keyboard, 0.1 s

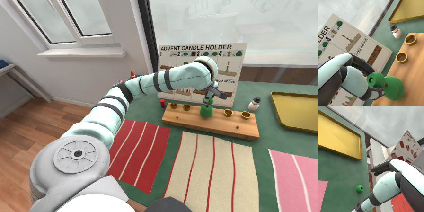R 626 348 19, 0 100 0, 83 0 56, 81, tips 13 -10 103, 18 89 104, 3 90 105. L 153 373 363, -2 100 0, -63 -1 -77, 35, tips 13 -14 105, 17 -62 106, 4 -62 105. Base. Head 42 36. Camera 509, -12 72 69, 99 16 0

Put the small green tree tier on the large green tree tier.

L> f3 x15
